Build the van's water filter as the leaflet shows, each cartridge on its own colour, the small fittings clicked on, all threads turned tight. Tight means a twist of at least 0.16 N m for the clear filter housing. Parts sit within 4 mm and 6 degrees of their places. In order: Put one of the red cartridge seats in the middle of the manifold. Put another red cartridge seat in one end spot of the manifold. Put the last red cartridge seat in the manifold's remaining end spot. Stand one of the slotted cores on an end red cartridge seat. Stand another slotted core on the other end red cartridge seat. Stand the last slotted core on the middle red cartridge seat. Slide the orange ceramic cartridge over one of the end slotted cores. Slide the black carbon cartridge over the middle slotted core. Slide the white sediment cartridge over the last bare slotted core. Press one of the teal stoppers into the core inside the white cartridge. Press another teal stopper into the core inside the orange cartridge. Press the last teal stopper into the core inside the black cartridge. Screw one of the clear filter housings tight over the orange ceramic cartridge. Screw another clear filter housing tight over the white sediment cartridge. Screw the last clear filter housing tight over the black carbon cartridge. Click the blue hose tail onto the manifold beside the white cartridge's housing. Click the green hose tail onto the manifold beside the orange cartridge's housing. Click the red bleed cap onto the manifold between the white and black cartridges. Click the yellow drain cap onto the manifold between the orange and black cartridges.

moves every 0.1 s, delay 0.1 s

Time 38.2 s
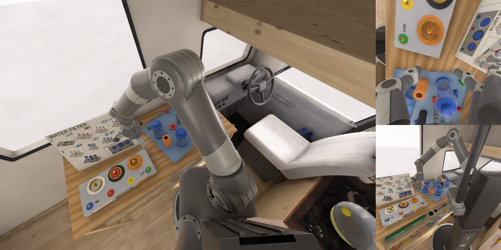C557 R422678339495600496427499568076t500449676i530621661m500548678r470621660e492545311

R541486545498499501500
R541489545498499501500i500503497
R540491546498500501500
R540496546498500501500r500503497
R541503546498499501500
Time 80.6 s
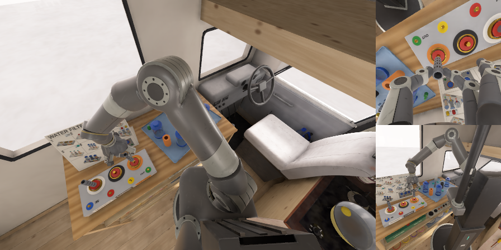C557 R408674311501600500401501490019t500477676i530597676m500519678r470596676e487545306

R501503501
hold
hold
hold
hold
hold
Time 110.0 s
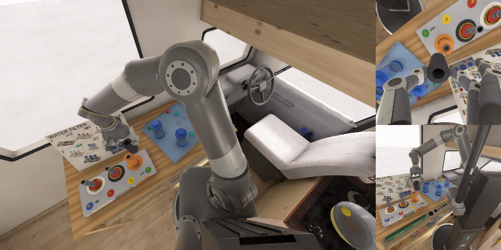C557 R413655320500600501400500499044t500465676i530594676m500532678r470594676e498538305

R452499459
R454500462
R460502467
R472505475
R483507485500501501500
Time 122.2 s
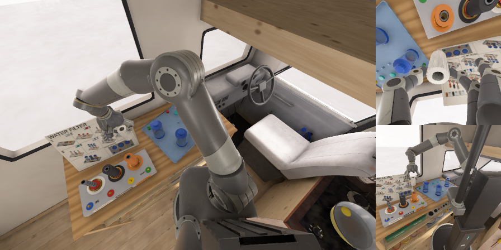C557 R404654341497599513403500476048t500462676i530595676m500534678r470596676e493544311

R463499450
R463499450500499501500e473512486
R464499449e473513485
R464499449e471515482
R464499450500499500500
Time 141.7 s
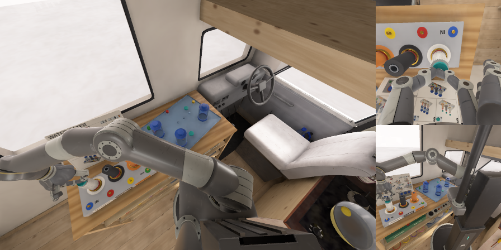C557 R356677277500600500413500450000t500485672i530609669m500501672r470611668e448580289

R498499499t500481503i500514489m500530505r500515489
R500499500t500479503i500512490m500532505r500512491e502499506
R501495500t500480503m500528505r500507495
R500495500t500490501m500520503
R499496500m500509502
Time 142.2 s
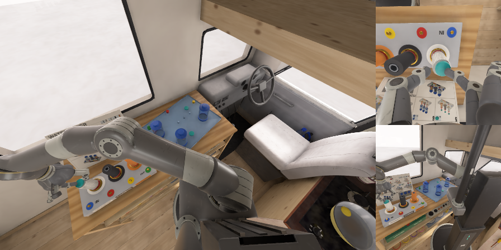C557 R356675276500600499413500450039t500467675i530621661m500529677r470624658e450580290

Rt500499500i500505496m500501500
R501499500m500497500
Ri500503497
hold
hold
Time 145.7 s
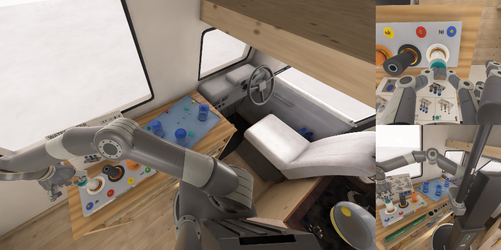C557 R355676277499600499413499450000t500491673i530612667m500506676r470610669e449581290

R501521499t500491503m500510502r500509493
R501512500t500483503m500518502r500505496
R501500500t500471503m500525502r500503497
R503488501t500458502m500536502
R506478506t500461500m500533501r500503497
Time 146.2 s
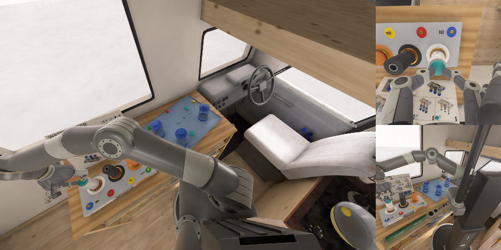C557 R356675277500600499413500450027t500474675i530624657m500524677r470622660e451579290

R517473520t500484500m500515500r500504496
R529476534t500499500m500502500
R537484544t500506501r500505496
R541491548r500503497e535474533
R542497548r500503497
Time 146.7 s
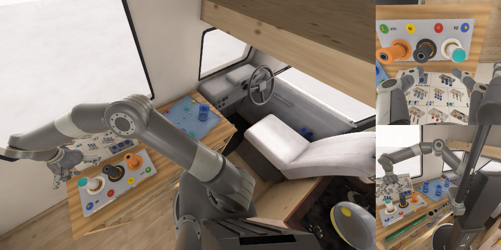C557 R370664293499600499414499450067t500453676i530624657m500544678r470623658e462565299

R541500549500499499500r500501499
R541503548t500501500
R542504548
R542505549
R541505549
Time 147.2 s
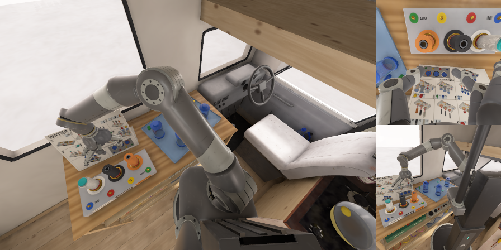C557 R393664320500600499414499449065t500455676i530624657m500543678r470625657e481555314

R541505548
R541505548500499500500
R542505548
R542505548
R541505548501500499500
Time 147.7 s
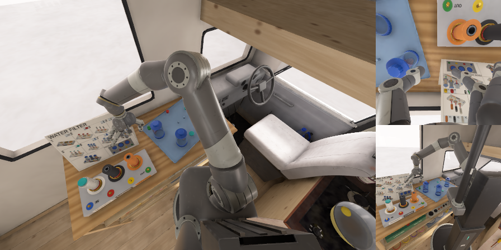C557 R416667347499600499415499448065t500455676i530624657m500543678r470625657e498550323

R541505548e526503516
R541505548e526505516
R541505549500499500500
R541505548
R541505548
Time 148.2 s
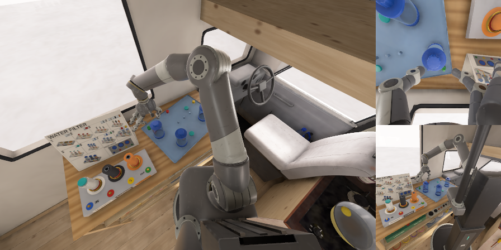C557 R437670371499600499415499447065t500455676i530624657m500543678r470625657e513552331

R541505548
R541505548
R542505548501499499500
R541506548
R541508548
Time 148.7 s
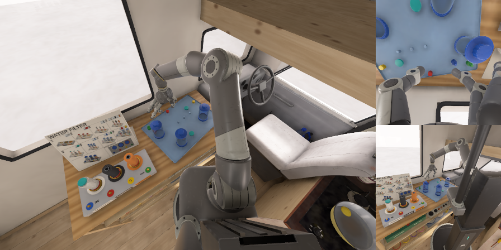C557 R462673401500600499416500446065t500455676i530624657m500543678r470625657e524558339

R541510548
R540514547
R539519546
R536528542
R533536538501500500500
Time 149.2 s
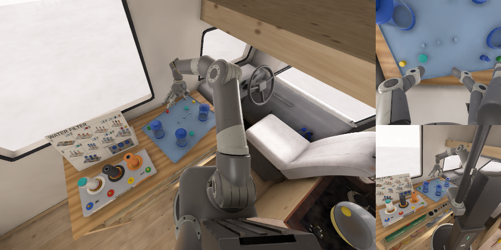C557 R485681427500600499416500446065t500455676i530624657m500543678r470625657e531572348

R524543529
R515547519
R507540509
R501527503
R499512500
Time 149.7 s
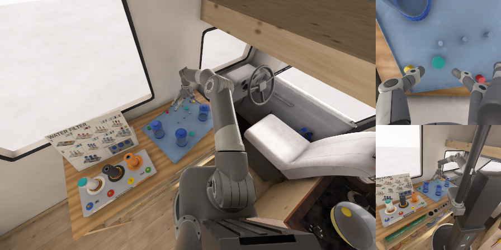C557 R495703438500600499416499446065t500455676i530624657m500543678r470625657e532593356

R499504499
hold
hold
hold
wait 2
R501505500t500505500m500495500
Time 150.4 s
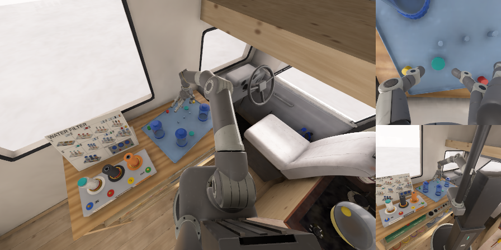C557 R494705439500600500416500446065t500455676i530624657m500543678r470625657e532594357

R501511500
R501516499t500505500m500495500e502512504
R500517499t500505500m500495500
R500516499t500505500m500495500
R500512500t500505500m500495500
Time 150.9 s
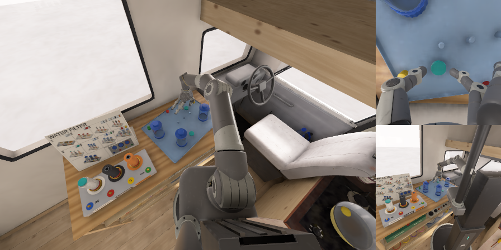C557 R495712438500600500416500446053t500461676i530624657m500537678r470625657e532599358

R500508500t500505500m500495500
R500503500t500505500m500495500
Rt500505500m500495500
Rt500505500m500495500
Rt500505500m500495500
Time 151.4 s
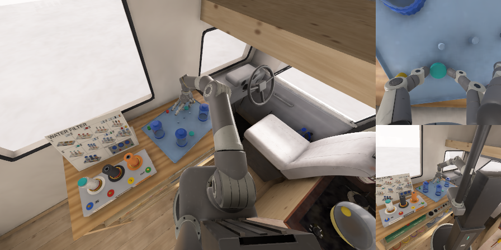C557 R495715438500600500416500446040t500467676i530624657m500530678r470625657e532601358

R500498500t500504499i500499501m500493498r500498502
R500491500t500509497i500493506m500485495r500493506
R500482500t500513495m500479492
R500476500t500513496i500492506m500480493r500493506
R500477499t500514496i500492506m500479493r500492506
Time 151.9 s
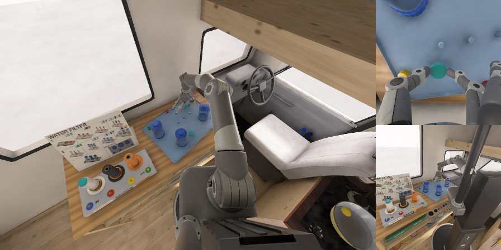C557 R495711438500600500416500446036t500469676i530620661m500528678r470620661e532598358

R500486500i500492506r500492506
R500496500i500492505r500492506
Ri500492505r500492505
Ri500492505
R500498500i500492505r500497502
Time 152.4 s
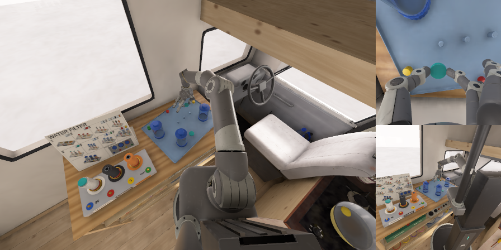C557 R495705438500600500416500446036t500469675i530607670m500528677r470607671e533594357

R500489500i500492505r500496502
R499477499500499500500
R495463492
R490453485500499500500i500499500r500497502
R483453475500497500500r500496502
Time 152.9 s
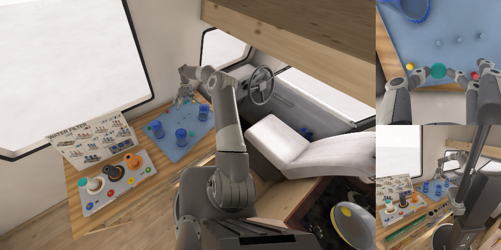C557 R493692436500600500416500445036t500469675i530598676m500528677r470602673e533587355

R477460465499496500500
R471469457499494500500i500498500r500499500e500463481
R468477452499493500500i500497501r500499500e498467481
R467483450499493500500r500498501e495471481
R465488450499492500500e492475482
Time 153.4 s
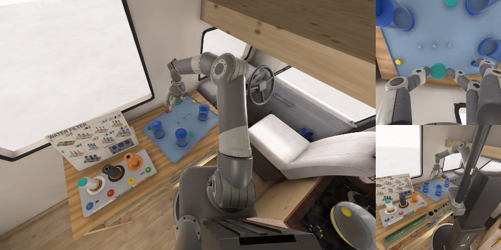C557 R480675417500600501422500438036t500469675i530596676m500528677r470598675e533564344

R465493449499491500500r500497501e490479484
R465495448499491500500e489482485
R465496449499491500500e488485486
R465496449499490500500e486487487
R465496449499490500500e485488487
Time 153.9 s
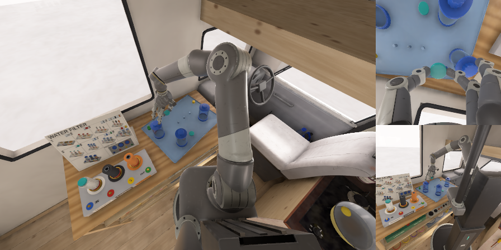C557 R461671389500600500433500426036t500469675i530595676m500528677r470595676e528552335

R465496449500490500500e484490488
R465496449500490500500
R466496449499491500500
R465497448499491500500
R465497449499491500500
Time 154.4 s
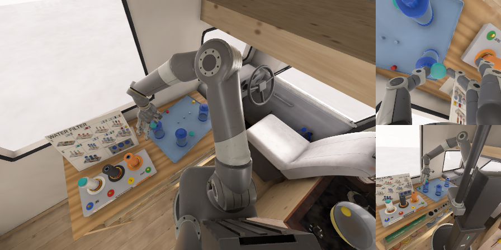C557 R441669360500600500449500414036t500469675i530595676m500528677r470595676e518547328

R465497449499491501500
R466498449500491501500
R466499449500492500500
R465500449499493500500
R467504452499493500500
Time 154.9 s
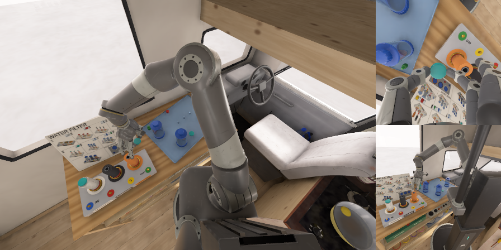C557 R420668328500600500465500406036t500469675i530595676m500528677r470595676e505546321

R472507457500494501500
R480511470500497501500
R489513484
R496508495499499500500
R500502499
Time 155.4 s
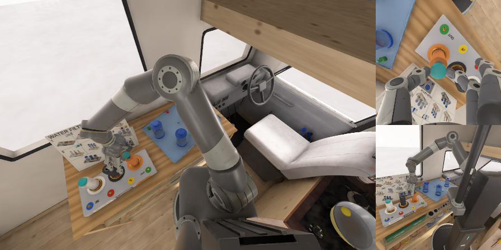C557 R408673311501600500472500404036t500469675i530595676m500528677r470595676e492550318

R501500500500500501500
hold
hold
hold
R500499500
hold
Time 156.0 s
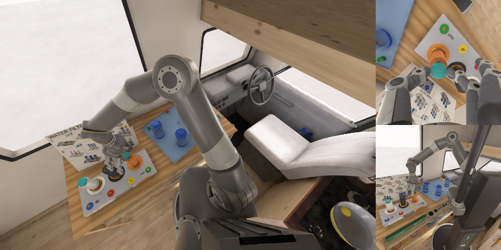C557 R408673311500600500472500404036t500469675i530595676m500528677r470595676e491550318

hold
hold
R500505500500500499500t500520493i500501499m500470488r500501499
R500510500t500524491i500501500m500464485
R499512501t500525491m500463484
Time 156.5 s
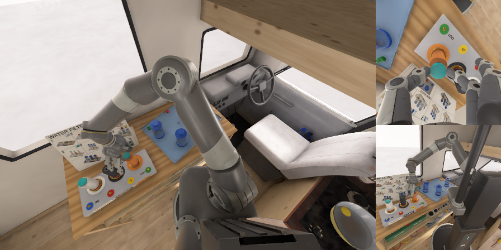C557 R408675311501600500472500404035t500470675i530595676m500528677r470595676e491551318

R500511500r500500501
R501508500i500499500
R501507500
R500507500
R501507500
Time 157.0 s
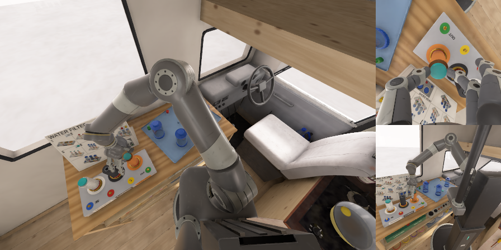C557 R408678311500600500472500404035t500470675i530595676m500528677r470595676e488553319

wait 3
R500503500t500512496m500481494
R501501500t500499500m500499500
R501500500t500498500m500501500
Rt500498500m500502500
R500496500t500498500
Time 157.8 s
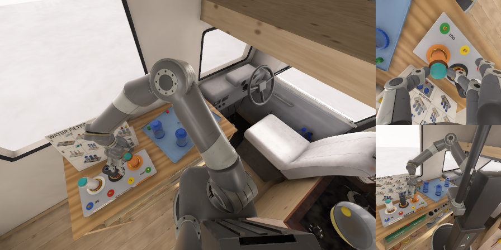C557 R408678311501600500472500404038t500468675i530595676m500530677r470595677e489553319

R500492500t500499500m500501500
R500489500e505498501
R501490500t500499500i500511494m500501500r500511494e505498501
R500494501i500520489m500502500r500517490
R500497500i500520488r500517490
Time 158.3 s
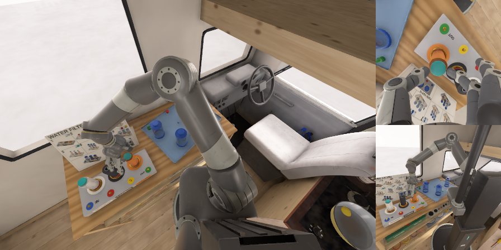C557 R408674311501600500472500404041t500467675i530597675m500531677r470597676e491552319

Rt500499501i500515490r500516489
Ri500512491r500514490
Rr500510492
Ri500505496r500506495
Rt500504500i500502498m500497501r500503497
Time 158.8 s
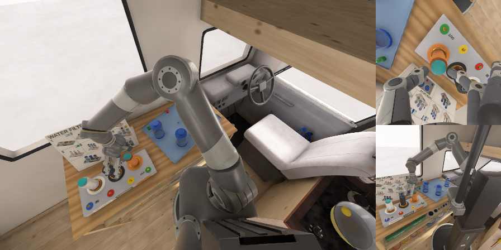C557 R408673312501600500472500404044t500465676i530623659m500533678r470621660e491551319

Rt500506500m500496501
R500499500500501500500
Rt500505500m500495500
Rt500505500m500494500
Rt500505500m500494500
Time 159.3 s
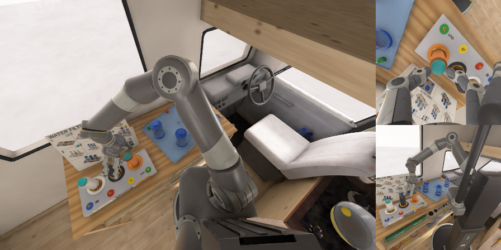C557 R408673312501600500471500404033t500471676i530624657m500528678r470624657e491551319

Rt500505500m500494500
Rt500505500m500494500
Rt500505500m500494500
R500502499t500505500m500494500
R500503499500499500500t500505500m500494500
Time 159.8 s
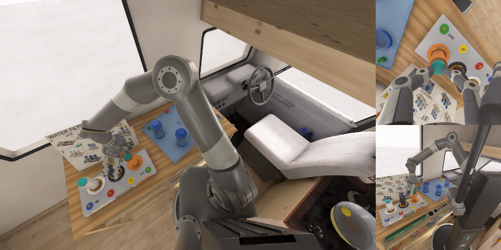C557 R408673312501600500471500404019t500478676i530624657m500520678r470624657e491551319

R500504499t500505500m500494500
R500507499t500505500m500495500
R500511499t500500499m500495500
R500514500t500500499m500496500
R501517500m500497501
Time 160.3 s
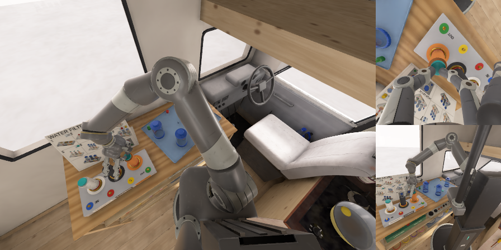C557 R407675311500600500472500404007t500481677i530624657m500511677r470624657e490552319

R501518500m500499502
R501519500t500514495i500497503m500487494r500497503
R501521500t500526488i500493506m500471481r500494505
Rt500535481m500460469r500493506
Rt500532483i500492506m500463472r500492506
